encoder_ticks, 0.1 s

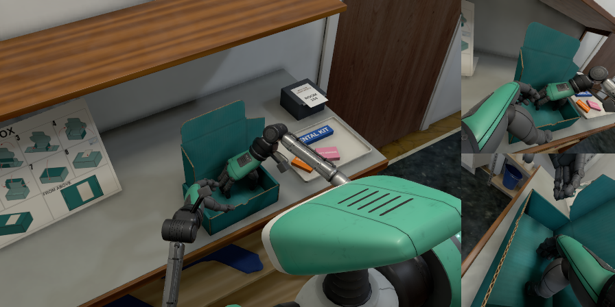R joints 60 23 -35 66 73 -80 -62, 609 -129 17, 6 -1 -100, 17 99 0, 62, tips 15 9 124, 21 86 125, 4 85 125, -12 86 121, -28 88 109. L joints 30 20 -26 115 40 -58 59, 526 -23 136, 3 -83 -56, -100 -2 -2, 70, tips 15 -5 124, 21 -89 126, 4 -90 125, -13 -90 122, -28 -91 109. Torso joints 211. Base. Camera -205 362 1110, 62 -35 -70, -50 -87 -1
2725,2313,1646,2796,2873,1134,1346,62,15,9,124,21,86,125,4,85,125,-12,86,121,-28,88,109,2387,2277,1756,3362,2508,1383,2718,70,15,-5,124,21,-89,126,4,-90,125,-13,-90,122,-28,-91,109,211,0,0,2048

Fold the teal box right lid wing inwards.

2750,2326,1657,2844,2879,1087,1396,59,17,12,125,21,89,125,4,86,125,-12,86,121,-28,88,109,2483,2339,1718,3322,2639,1337,2537,64,15,-9,124,21,-86,126,4,-86,125,-13,-86,122,-28,-89,109,211,0,0,2048
